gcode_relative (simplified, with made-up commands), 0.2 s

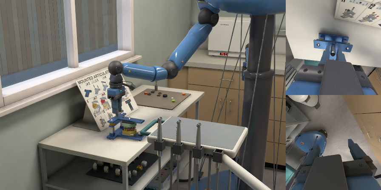R 319 -456 883, 0 0 -100, 0 -100 0, 94. L 144 777 934, 0 0 -100, 45 -89 0, 25. Base. Camera -1419 1698 1563, 79 -55 -29, -57 -82 -1

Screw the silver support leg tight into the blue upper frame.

T2 G91 G1 X0.1 Y-0.1 Z0.5 A0.0 B0.0 C23.1 S24.9
